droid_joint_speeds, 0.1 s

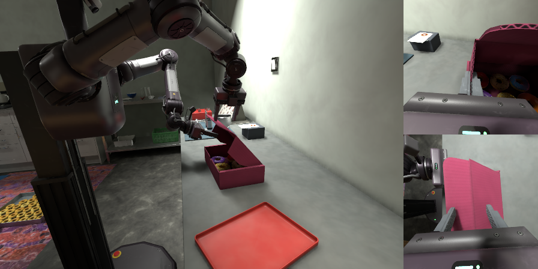R joints 116 22 -114 85 -57 38 -107, 529 -6 249, -9 38 -92, 100 1 -9, 66. L joints 107 28 -147 124 -12 -77 -32, 518 129 133, 92 0 -39, -1 -100 -1, 2. Torso joints 733. Base. Camera 306 -732 431, 16 94 -31, 98 -19 -6

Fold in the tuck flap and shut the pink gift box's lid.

[-0.11, 0.03, -0.01, 0.08, 0.07, -0.13, 0.02, 0.40, 0.01, -0.01, -0.01, -0.01, 0.00, 0.01, 0.01, 1.00, 0.000, 0.000, 0.000, 0.00]
